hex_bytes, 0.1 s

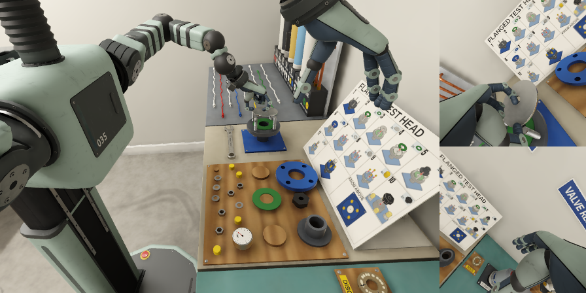R 146 145 297, 0 100 0, 99 0 -11, 81, tips 13 -10 103, 18 89 104, 3 90 105, -11 90 102. L 111 414 766, 8 99 -10, -99 6 -11, 15, tips 10 -19 90, 26 -57 92, 6 -38 52, -9 -37 47. Base. Camera 573, -4 59 81, 100 6 0

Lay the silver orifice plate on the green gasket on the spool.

8008008008008008000008008008008008008008008008008008008007577DD85D8037C57EDFF6814803802800800800800800800800800800800800800
